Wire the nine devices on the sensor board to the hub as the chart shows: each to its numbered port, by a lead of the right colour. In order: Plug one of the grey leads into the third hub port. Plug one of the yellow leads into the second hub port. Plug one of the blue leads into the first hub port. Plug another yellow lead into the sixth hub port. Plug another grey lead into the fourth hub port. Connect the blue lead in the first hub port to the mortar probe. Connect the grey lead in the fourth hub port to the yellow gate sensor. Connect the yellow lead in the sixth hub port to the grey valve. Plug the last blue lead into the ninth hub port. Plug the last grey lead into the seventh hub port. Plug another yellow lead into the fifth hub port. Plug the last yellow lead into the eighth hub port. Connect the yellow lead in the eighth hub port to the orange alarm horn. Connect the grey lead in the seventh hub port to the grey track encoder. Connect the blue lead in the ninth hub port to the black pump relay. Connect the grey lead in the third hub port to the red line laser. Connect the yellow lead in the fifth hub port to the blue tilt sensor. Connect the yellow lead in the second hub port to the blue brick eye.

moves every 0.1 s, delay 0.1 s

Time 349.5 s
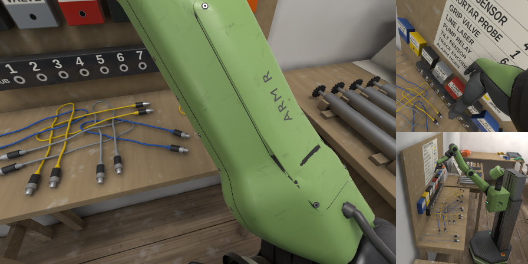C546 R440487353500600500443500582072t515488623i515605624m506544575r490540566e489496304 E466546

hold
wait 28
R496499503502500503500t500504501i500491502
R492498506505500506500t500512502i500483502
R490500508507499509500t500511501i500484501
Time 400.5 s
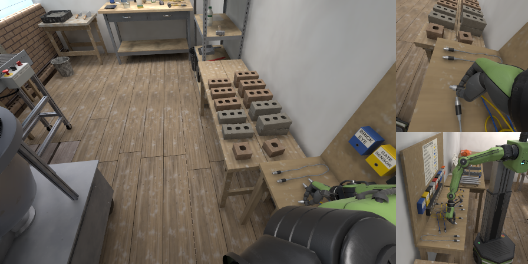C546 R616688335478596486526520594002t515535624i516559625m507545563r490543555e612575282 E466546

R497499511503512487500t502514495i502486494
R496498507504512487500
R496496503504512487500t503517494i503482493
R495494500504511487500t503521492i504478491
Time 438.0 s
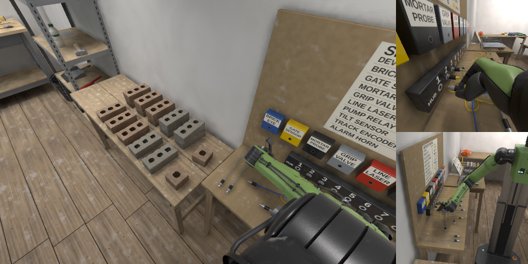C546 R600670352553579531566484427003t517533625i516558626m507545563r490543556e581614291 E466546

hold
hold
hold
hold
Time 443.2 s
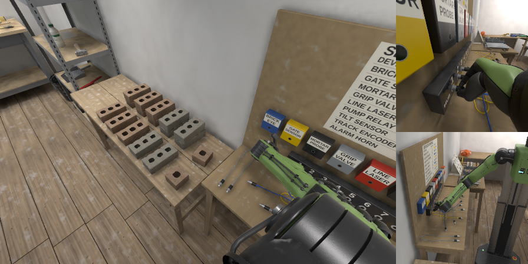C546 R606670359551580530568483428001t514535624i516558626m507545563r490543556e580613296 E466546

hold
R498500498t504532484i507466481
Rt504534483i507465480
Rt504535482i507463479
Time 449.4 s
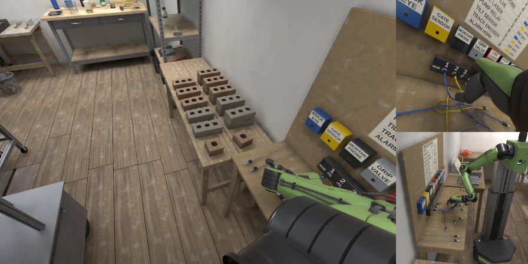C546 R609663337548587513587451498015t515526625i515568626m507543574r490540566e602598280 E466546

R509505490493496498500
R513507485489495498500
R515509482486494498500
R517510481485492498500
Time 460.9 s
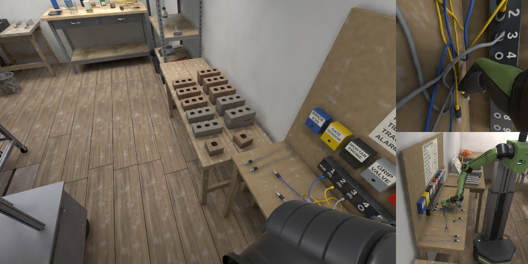C546 R646696297552571453569498573000t515547624i516556626m506545563r490543556e605599262 E466546

hold
hold
hold
hold
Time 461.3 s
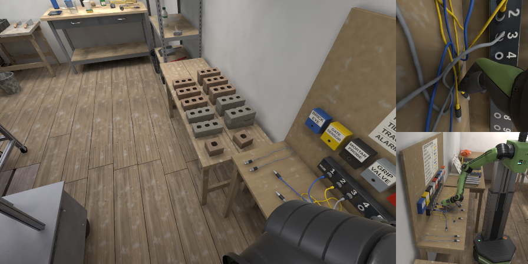C546 R646696297552571453569498573000t515547624i516556626m506545563r490543556e605599262 E466546

hold
hold
hold
hold
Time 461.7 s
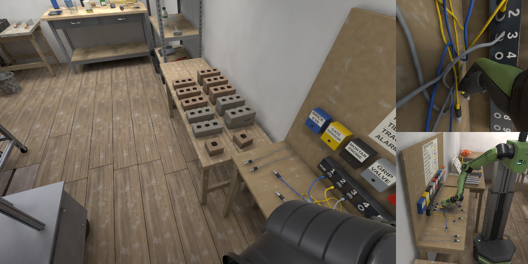C546 R646696297552571453569498573000t515547624i516556626m506545563r490543556e605599262 E466546

hold
hold
hold
hold
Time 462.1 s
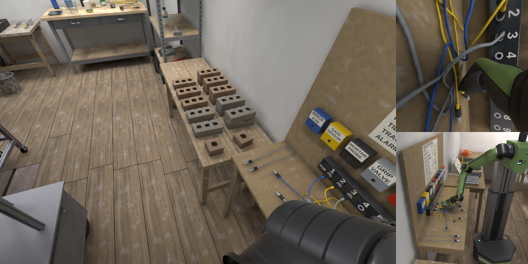C546 R646696297552571453569498573000t515547624i516556626m506545563r490543556e605599262 E466546

hold
hold
hold
hold
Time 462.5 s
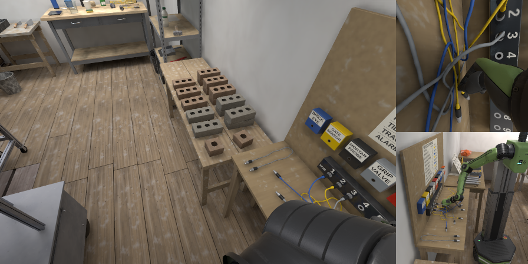C546 R646696297552571453569498573000t515547624i516556626m506545563r490543556e605599262 E466546

hold
hold
R494503498
R491502496
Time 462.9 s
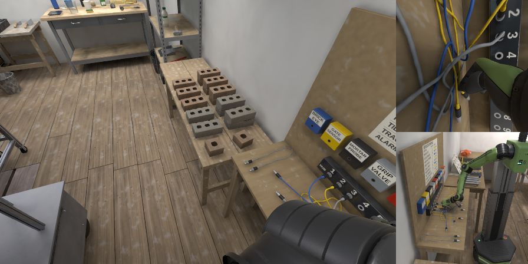C546 R646696297552571453569498572000t515547624i516556626m506545563r490543556e605599262 E466546

R490502495
R492502496499500501500
hold
hold
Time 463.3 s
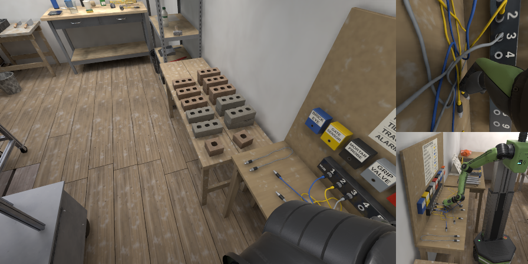C546 R643696295551571452569499573000t515547624i516556626m506545563r490543556e605598261 E466546

R498502499
hold
hold
Rt502514494i504480492
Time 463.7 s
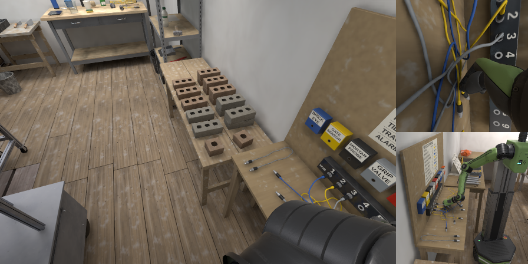C546 R643696295551571452569499572000t515547624i516556626m506545563r490543556e605598261 E466546

Rt502506497i503487495m500500502r500499502
Rt500490500i499501498m500499504r500499505
Rt500484501i495510499m500498509r500500507
Rt499480501i497513499m500499509r500500507
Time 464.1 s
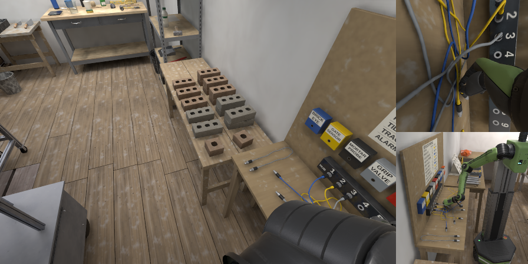C546 R643696296551571452569499572000t515543624i517557625m506544566r490542559e605598261 E466546

Rt500482500i498514500m500498505r500499505
Rt500486500i498512500m500500502r500498504
Rt501489500i498508501m500500502
hold
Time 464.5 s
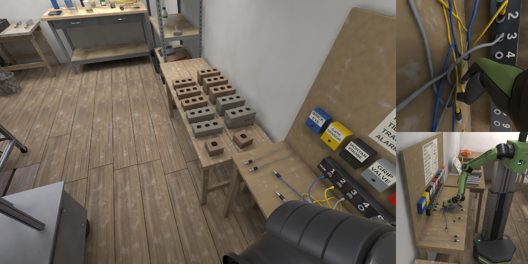C546 R642697295551572452569500572017t514525624i514571625m507543573r490540566e605599261 E466546

R500496500501500500500t502505500i501498500m500501501r500500499
R501492499501499499500t502514498i502490498m500500498r500500497
R504488499501499498500t502519497i503485497m500500497
R505486498501498498500t500512498i501490498m500500497r500500497
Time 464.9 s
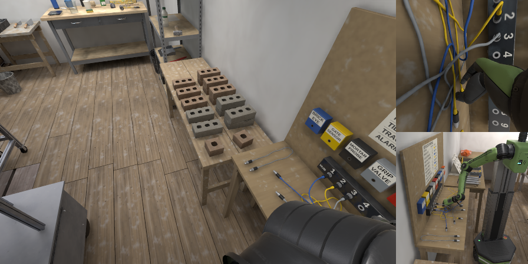C546 R643695295552572453568498573008t516532623i516566624m507543573r490540564e606597261 E466546

R504486498501498498500t500507499i500494499m500500497r500500497
R503488498501499498500t498487503i498509503m500500502r500500503
R501493498t499486503
Ri499508502
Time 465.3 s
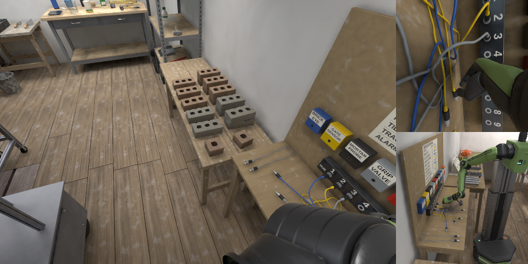C546 R645689294555571456567495574003t515534623i515563625m507543572r490540564e609591262 E466546

Rm499501502
Rt500498500
hold
hold
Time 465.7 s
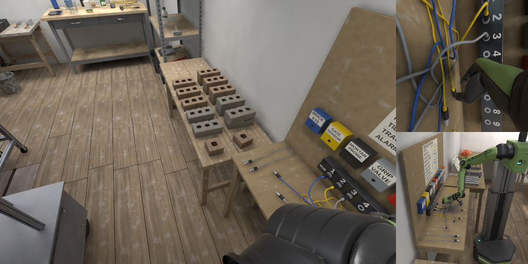C546 R645689294555571456567495574014t515526624i515568626m506544574r490540566e609590262 E466546

hold
hold
hold
hold
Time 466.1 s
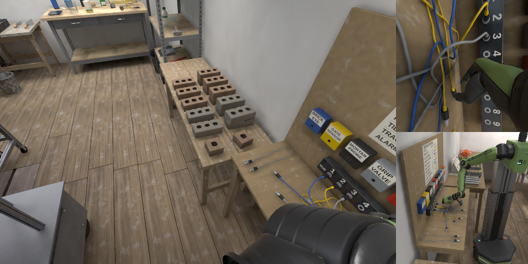C546 R645689294555571456567495574015t515526624i515568626m506544574r490540566e609590262 E466546

hold
hold
hold
hold
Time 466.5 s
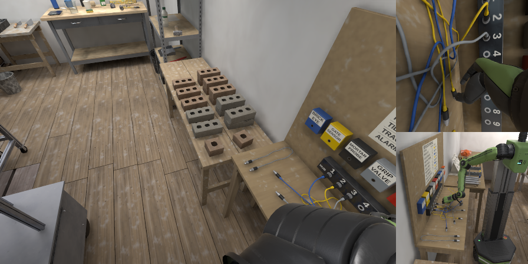C546 R645689294555571456567495574015t515526624i515568626m506544574r490540566e609590262 E466546

hold
hold
hold
hold
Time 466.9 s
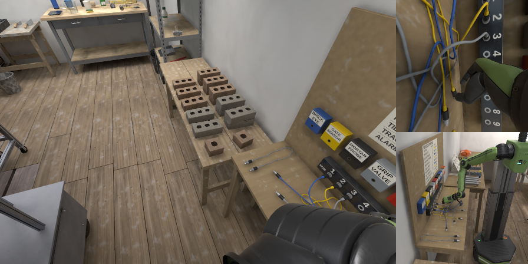C546 R645689294555571456567495574015t515526624i515568626m506544574r490540566e609590262 E466546

hold
hold
hold
hold
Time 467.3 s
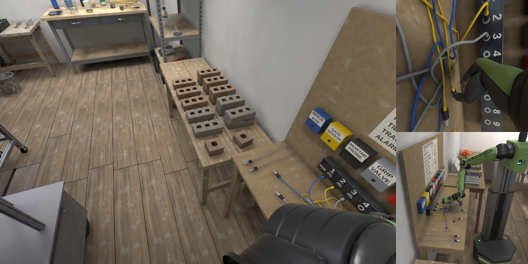C546 R645689294555571456567495574015t515526624i515568626m506544574r490540566e609590262 E466546

hold
hold
hold
hold
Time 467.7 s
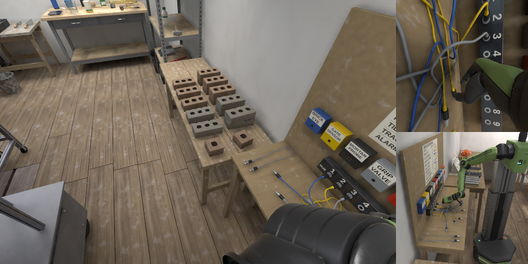C546 R645689294555571456567495574015t515526624i515568626m506544574r490540566e609590262 E466546

hold
hold
hold
hold
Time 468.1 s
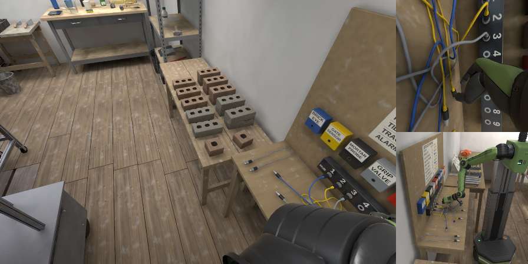C546 R645689294555571456567495574015t515526624i515568626m506544574r490540566e609590262 E466546

hold
hold
hold
hold
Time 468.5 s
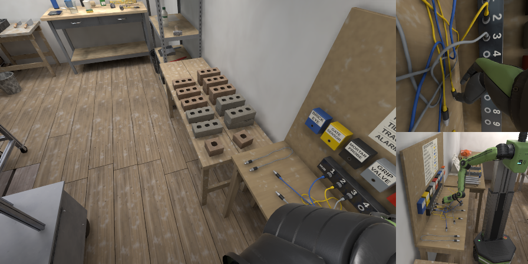C546 R645689294555571456567495574015t515526624i515568626m506544574r490540566e609590262 E466546

hold
hold
hold
hold
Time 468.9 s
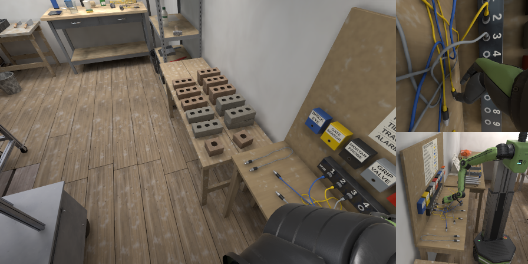C546 R645689294555571456567495574015t515526624i515568626m506544574r490540566e609590262 E466546

hold
hold
hold
hold
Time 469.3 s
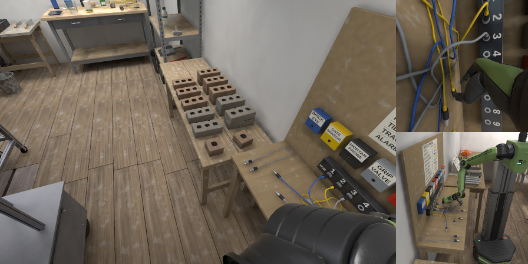C546 R645689294555571456567495574015t515526624i515568626m506544574r490540566e609590262 E466546

hold
hold
hold
hold
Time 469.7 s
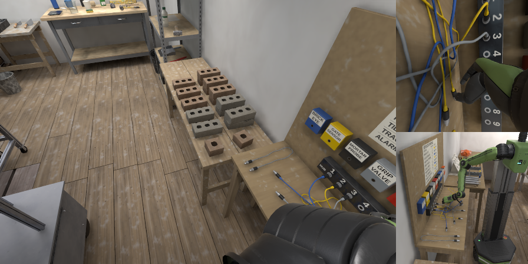C546 R645689294555571456567495574015t515526624i515568626m506544574r490540566e609590262 E466546

hold
hold
hold
hold
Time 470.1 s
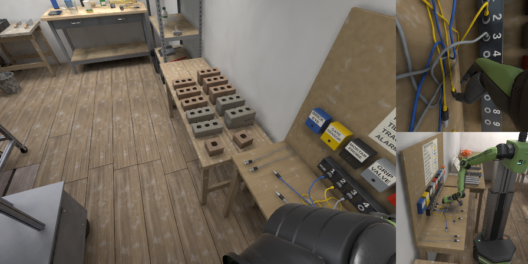C546 R645689294555571456567495574015t515526624i515568626m506544574r490540566e609590262 E466546

hold
hold
hold
hold
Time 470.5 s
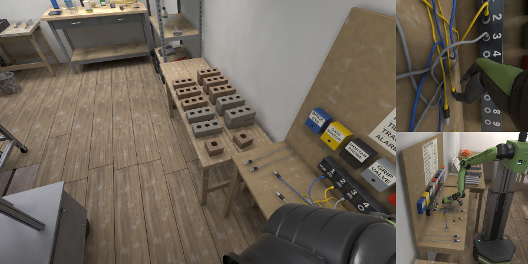C546 R645689294555571456567495574015t515526624i515568626m506544574r490540566e609590262 E466546

hold
hold
hold
hold
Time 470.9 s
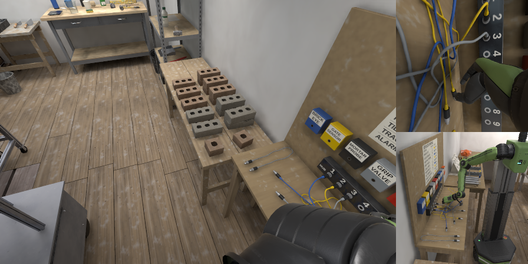C546 R645689294555571456567495574015t515526624i515568626m506544574r490540566e609590262 E466546

hold
hold
hold
hold
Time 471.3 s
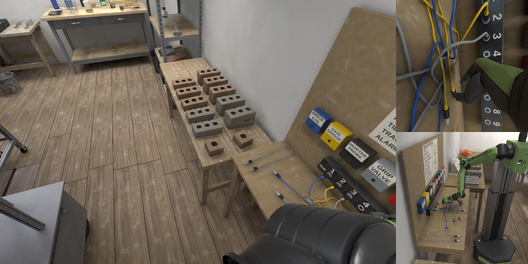C546 R645689294555571456567495574015t515526624i515568626m506544574r490540566e609590262 E466546

hold
hold
hold
hold
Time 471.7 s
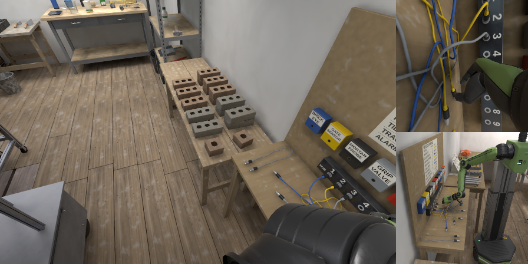C546 R645689294555571456567495574015t515526624i515568626m506544574r490540566e609590262 E466546

hold
hold
hold
hold
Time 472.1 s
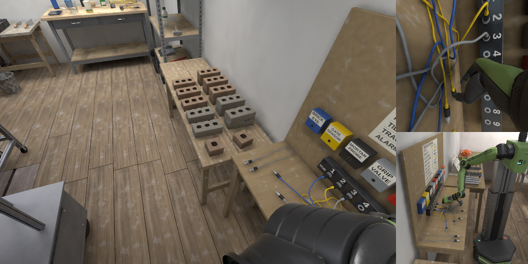C546 R645689294555571456567495574015t515526624i515568626m506544574r490540566e609590262 E466546

hold
hold
hold
hold
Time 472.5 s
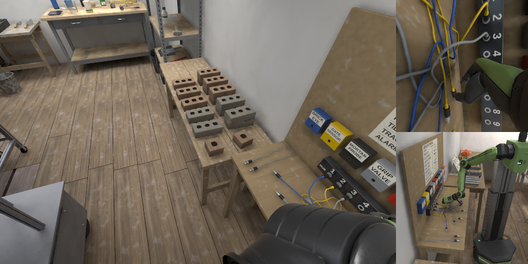C546 R645689294555571456567495574015t515526624i515568626m506544574r490540566e609590262 E466546

hold
hold
hold
hold
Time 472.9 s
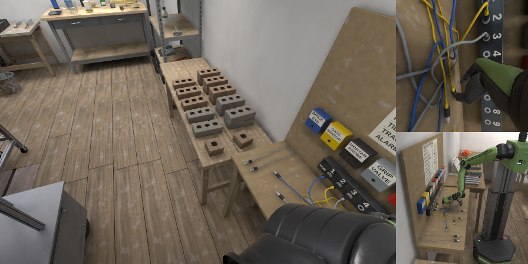C546 R645689294555571456567495574015t515526624i515568626m506544574r490540566e609590262 E466546

hold
hold
hold
hold
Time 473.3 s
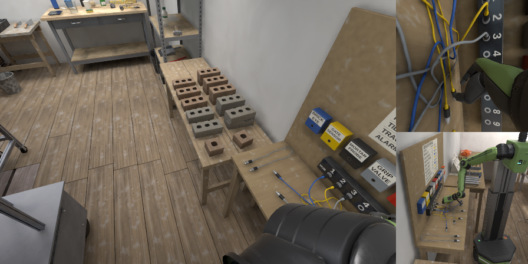C546 R645689294555571456567495574015t515526624i515568626m506544574r490540566e609590262 E466546

hold
hold
hold
hold
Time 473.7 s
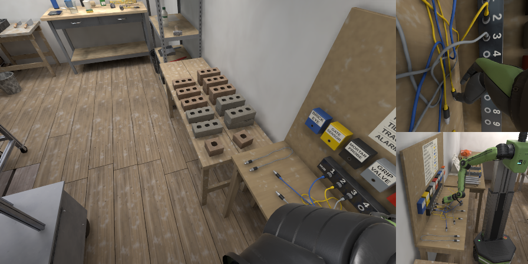C546 R645689294555571456567495574015t515526624i515568626m506544574r490540566e609590262 E466546

hold
hold
hold
hold
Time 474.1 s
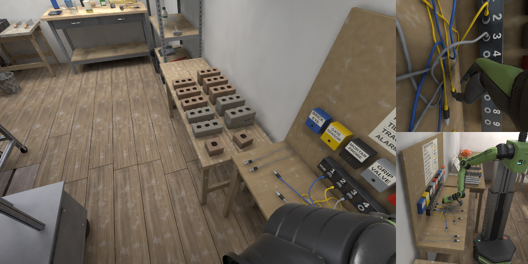C546 R645689294555571456567495574015t515526624i515568626m506544574r490540566e609590262 E466546

hold
hold
hold
hold
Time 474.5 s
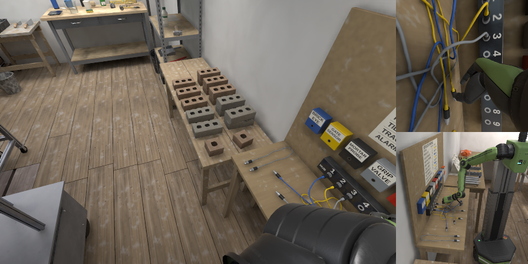C546 R645689294555571456567495574015t515526624i515568626m506544574r490540566e609590262 E466546

hold
hold
hold
hold
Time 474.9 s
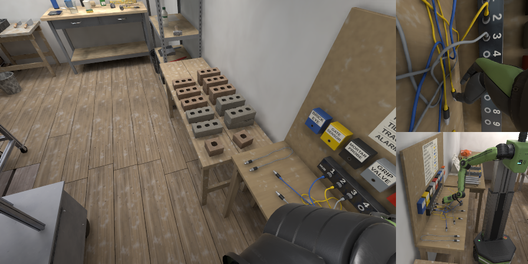C546 R645689294555571456567495574015t515526624i515568626m506544574r490540566e609590262 E466546

hold
hold
hold
hold
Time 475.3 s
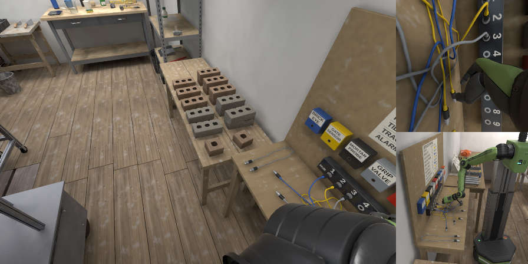C546 R645689294555571456567495574015t515526624i515568626m506544574r490540566e609590262 E466546

hold
hold
hold
hold
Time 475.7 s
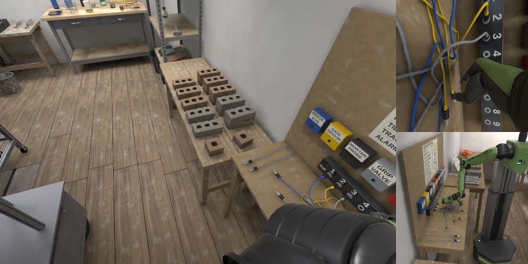C546 R645689294555571456567495574015t515526624i515568626m506544574r490540566e609590262 E466546

hold
hold
hold
hold
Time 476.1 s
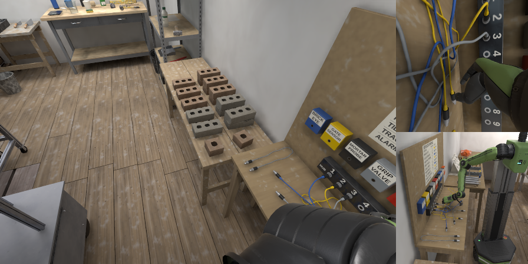C546 R645689294555571456567495574015t515526624i515568626m506544574r490540566e609590262 E466546

hold
hold
hold
hold
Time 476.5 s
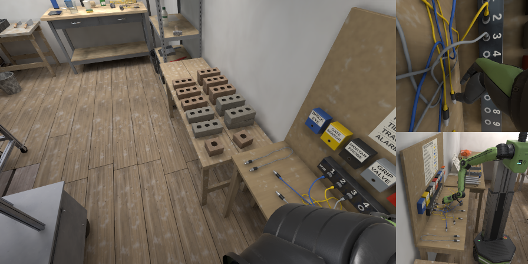C546 R645689294555571456567495574015t515526624i515568626m506544574r490540566e609590262 E466546

hold
hold
hold
hold
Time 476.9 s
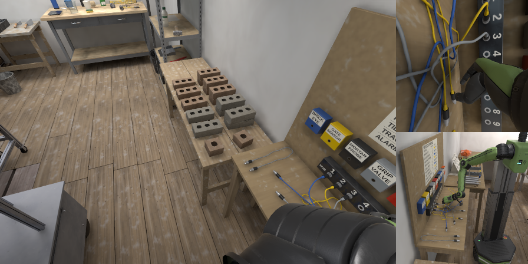C546 R645689294555571456567495574015t515526624i515568626m506544574r490540566e609590262 E466546

hold
hold
hold
hold
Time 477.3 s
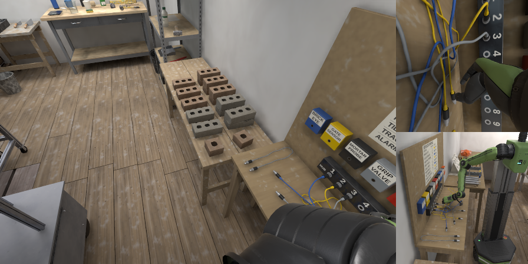C546 R645689294555571456567495574015t515526624i515568626m506544574r490540566e609590262 E466546

hold
hold
hold
hold
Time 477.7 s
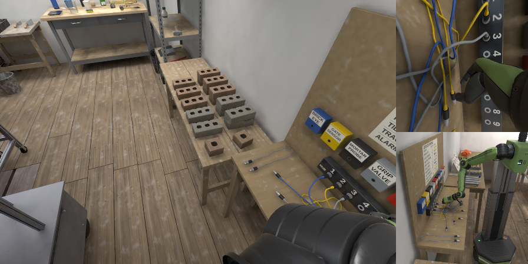C546 R645689294555571456567495574015t515526624i515568626m506544574r490540566e609590262 E466546

hold
hold
hold
hold
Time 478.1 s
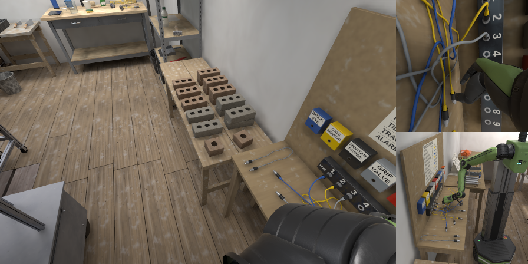C546 R645689294555571456567495574015t515526624i515568626m506544574r490540566e609590262 E466546

hold
hold
hold
hold
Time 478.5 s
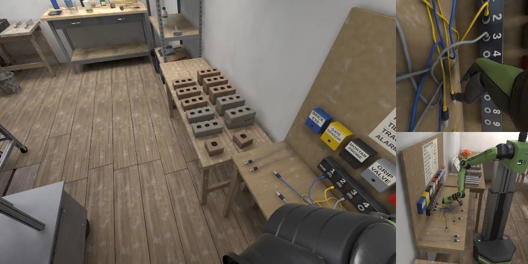C546 R645689294555571456567495574015t515526624i515568626m506544574r490540566e609590262 E466546

hold
hold
hold
hold
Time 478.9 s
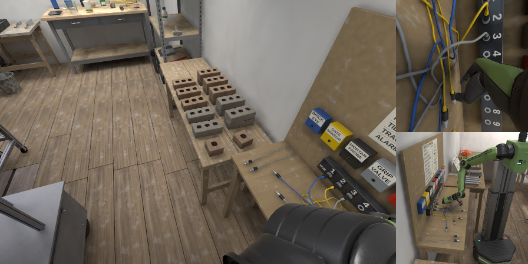C546 R645689294555571456567495574015t515526624i515568626m506544574r490540566e609590262 E466546

hold
hold
hold
hold
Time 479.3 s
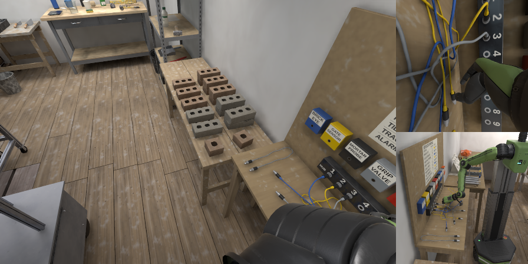C546 R645689294555571456567495574015t515526624i515568626m506544574r490540566e609590262 E466546

hold
hold
hold
hold
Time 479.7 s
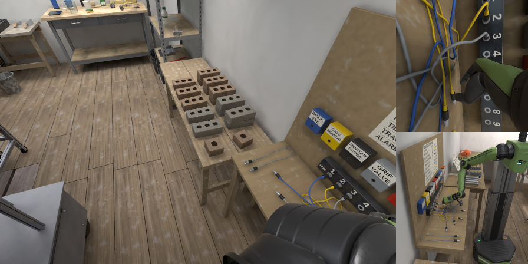C546 R645689294555571456567495574015t515526624i515568626m506544574r490540566e609590262 E466546

hold
hold
hold
hold
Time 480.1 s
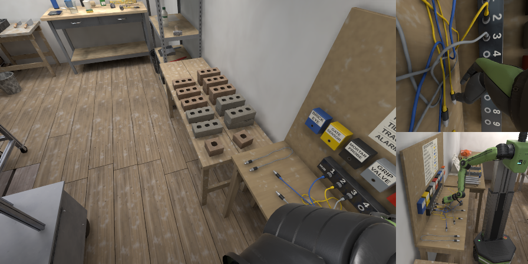C546 R645689294555571456567495574015t515526624i515568626m506544574r490540566e609590262 E466546

hold
hold
hold
hold
